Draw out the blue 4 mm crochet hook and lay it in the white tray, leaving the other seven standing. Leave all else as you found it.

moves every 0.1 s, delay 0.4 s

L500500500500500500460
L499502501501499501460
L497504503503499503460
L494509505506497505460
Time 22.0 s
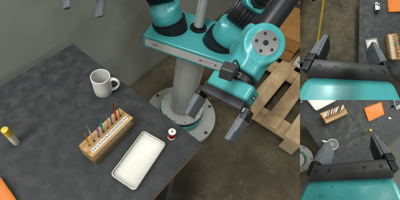C554 R451613415492566425424448461094 L533616315449555434434524572094

L490515508510495508460
L487519510513493511460
L486521511514492512460
L486522511515492512464
L486522512515492512500
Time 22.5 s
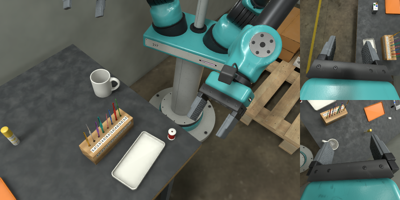C554 R451613415492566425424447461094 L531619317448557436431515570062

L485522512516492512500
L485521512516492512500
L485521513517491511500
L485521513517491510500
L485521512518492510500
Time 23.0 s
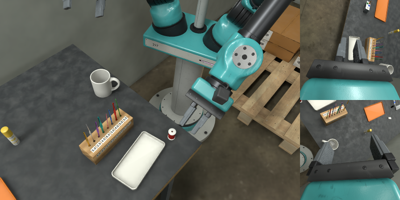C554 R451613415492566425424447461094 L524629322444561444422484560021

L485520512519492510500
L485520513520493509500
L485520513521493507500
L485520513522492507500
L484523515525491507500
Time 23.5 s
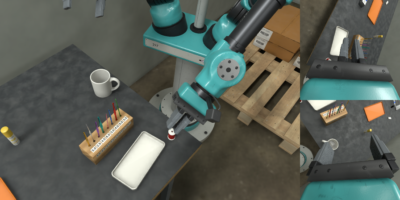C554 R451613415492566425424447461094 L515641330438565455421448534012

L483522515525490507500
L484519513523491506500
L485517513522491505500
L485518513522491503500
L484517514523490502500
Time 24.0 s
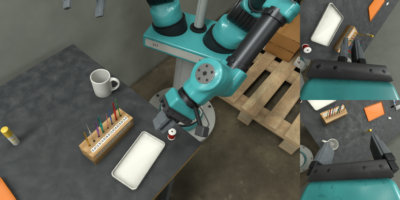C554 R451613415492566425424447461094 L507652337435570472427432498012

L484518513524490502500
L484517513524490501500
L484517514524490499500
L484517514525489498500
L484516513525488497500
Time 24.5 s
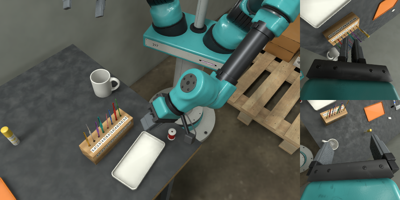C554 R451613415492566425424447461094 L498661344434574490436437457012

L483516513525489496500
L483515514525490495500
L485514512522490495500
L488510510518492496500
L492507507513494497500
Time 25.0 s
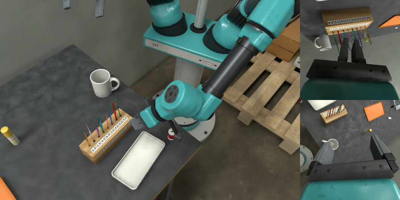C554 R451613415492566425424447461094 L490670351436576511447467422012

L495505504508497498500
L497503502505498499500
hold
hold
L499500500
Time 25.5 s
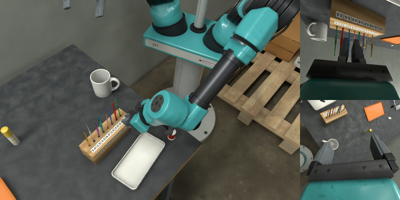C554 R451613415492566425424447461094 L483676357439575527459500409012

L492499503
L485499505
L482499507
L483499506
L485499506
L488500505
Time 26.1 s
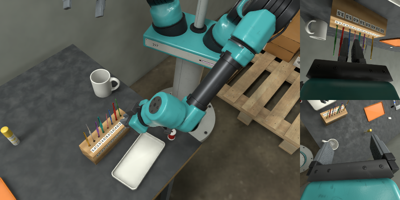C554 R451613415492566425424447461094 L481676357439574529460503408012

L489500505
L492500504
L494500503
L496500502
hold
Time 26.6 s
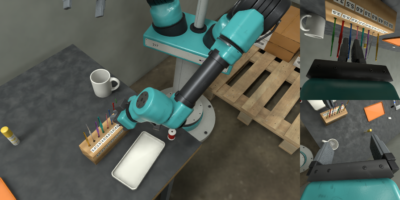C554 R451613415492566425424447461094 L473676361439574529460503408012

L499500500
hold
hold
L500499500500500500488
hold
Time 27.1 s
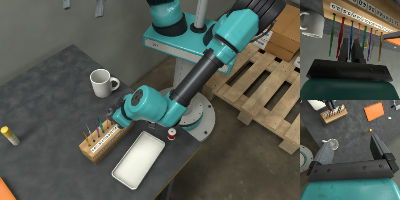C554 R451613415492566425424447461094 L470676362439574529460503408012

L500500500
hold
L500500500
L500496500
L500491500
L500482499
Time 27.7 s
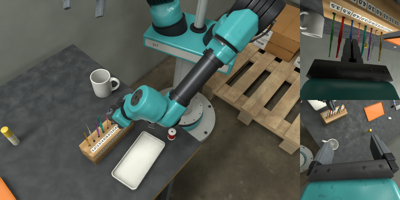C554 R451613415492566425424447461094 L470676362439574529460503408003

L500476499
L501470499
L502468498
L508469495
L515475493
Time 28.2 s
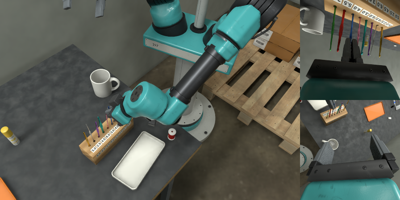C554 R451613415492566425424447461094 L470670362439574529460503408003

L519481491
L518488492
L511495495
hold
hold
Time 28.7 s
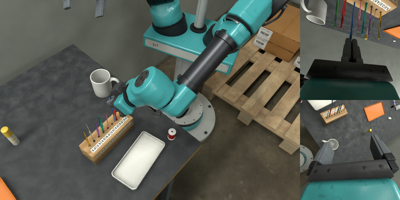C554 R451613415492566425424447461094 L473656360439574528460502408003

hold
L501502499497501500500
L502505498492503501500
L503510496486506502500
L505515493480508502500
L506519492476510502500
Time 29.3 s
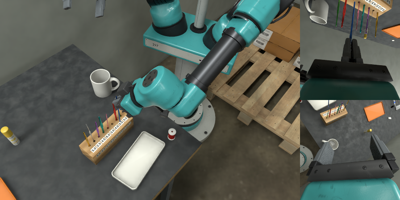C554 R451613415492566425424447461094 L478653358439574529460503408003

L507521491473512502500
L506522491473513501500
L506521492474513500500
L506522493473513499500
L507521493473513497500
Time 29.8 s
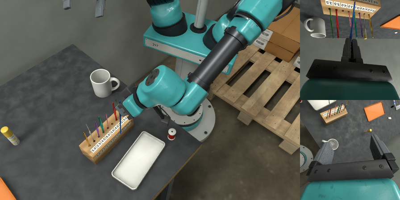C554 R451613415492566425424447461094 L480659355440578514449475418003

L507521493473513495500
L507518494476511494500
L506514496482508495500
L504508498489505496500
L503506499492504497500
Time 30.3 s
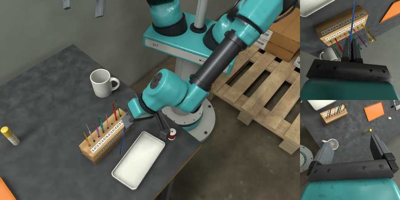C554 R451613415492566425424447461094 L484671351440579489432443455003

L503506499492503497500
L502506499493503498500
L501505499493503498500
L503507498491504495500
L508512497485506490500
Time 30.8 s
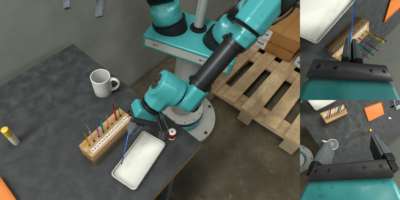C554 R451613415492566425424447461094 L486678348444578473422439484003

L511517497479508486500
L512519497477508483500
L513519497478509482500
L512518498480508481500
L510518497482508481500
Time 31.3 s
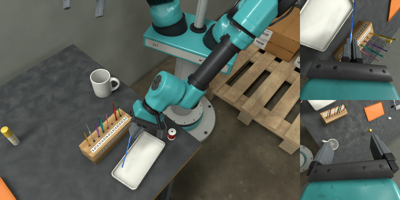C554 R451613415492566425424447461094 L488682347448577463417444501003

L507517498485507483500
L506514498489505486500
L503509499493504490500
L502505499495502494500
hold
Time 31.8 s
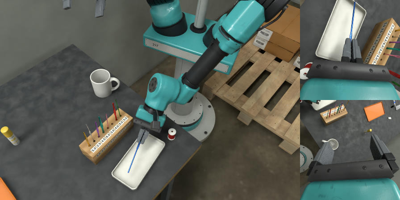C554 R451613415492566425424447461094 L495692346465573441407481532003

hold
L500501500
L500507500
L500512500
L500513500
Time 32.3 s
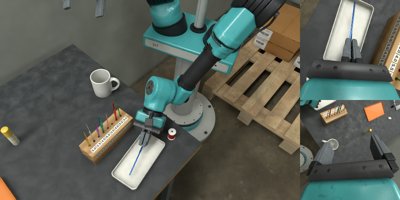C554 R451613415492566425424447461094 L496696345472570434408500539003

L500512500
L500509500500501500500
L500505500
hold
hold
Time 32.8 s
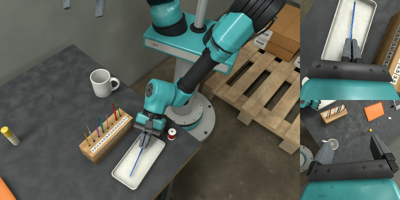C554 R451613415492566425424447461094 L496700345472570434408500538003

hold
L500500500500500500515
hold
hold
hold
L500497501500500500540
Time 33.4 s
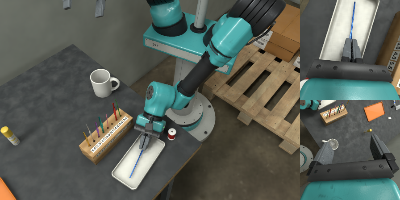C554 R451613415492566425424447461094 L496703345472570434408500539003

L501490502499500501540
L502480505499500501540
L504471510498501501535
L505463515497502501500
L507457517497502502500
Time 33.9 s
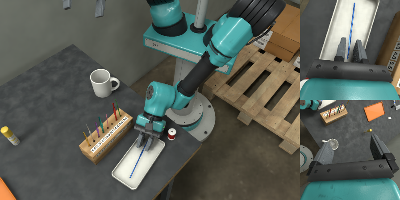C554 R451613415492566425424447461094 L496702345472570434408500539027

L506457516497502502500
L506460515497502502500
L505468512498502502500
L503477508498501502500
L501486505
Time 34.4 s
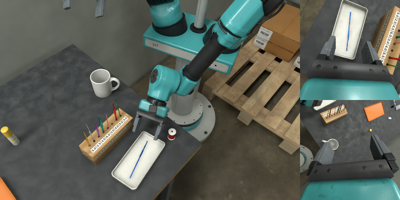C554 R451613415492566425424448461094 L499686351469566432409499541071

L501495502
hold
hold
hold
hold
